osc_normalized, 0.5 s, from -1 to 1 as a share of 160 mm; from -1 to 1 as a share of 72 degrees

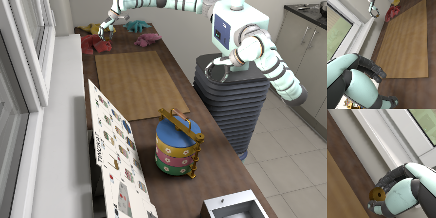R 689 -213 198, 0 0 -100, 96 29 0, 21, tips 13 23 104, 18 56 105, 3 55 105. L 316 399 274, 6 -6 -100, -70 71 -9, 38, tips 13 -14 104, 18 -65 105, 4 -65 105. Base. Camera 770 1173 796, -24 -75 -62, -96 26 5

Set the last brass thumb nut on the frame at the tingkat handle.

[-0.199, 0.419, 0.322, -0.001, 0.001, 0.272, 0.85, 0.000, 0.000, 0.000, 0.000, 0.000, 0.000, 0.000, 0.000, 0.000, 0.000, 0.000, 0.000, 0.000, 0.000, 0.000, 0.06, 0.000, 0.000, 0.000, 0.000, 0.000, 0.000, 0.000, 0.000, 0.000, 0.000, 0.000, 0.000]
